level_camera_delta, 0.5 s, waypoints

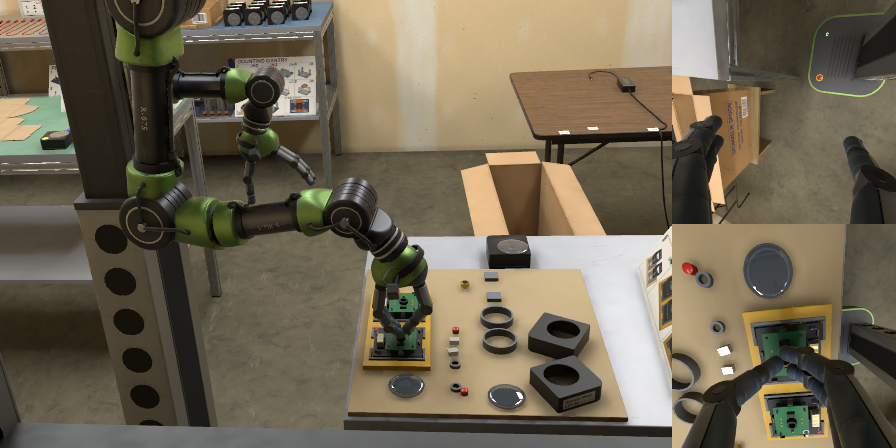R 61 770 1132, 1 100 0, -99 1 11, 0, tips 0 -9 144, 12 4 145, -12 9 147. L -172 731 1646, 33 94 -4, -94 34 11, 126, tips 0 75 145, 12 -74 147, -12 -74 147. Base. Camera 1762, -3 45 89, 100 6 0

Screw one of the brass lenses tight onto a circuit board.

R499501503500447500520t500490502i500515502m500510500 L500500500 B500500500
